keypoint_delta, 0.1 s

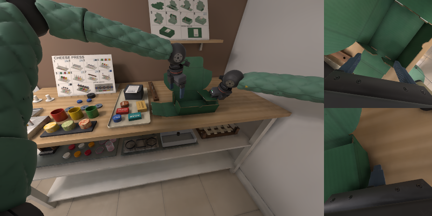R 337 370 629, -10 88 47, 99 2 16, 0. L 83 277 575, 10 97 21, 47 14 -87, 93. Base. Camera 1238, 0 57 82, 100 0 0

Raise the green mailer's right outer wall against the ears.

R499512498501498506510496508 L509511520460495451511517473 B500500500
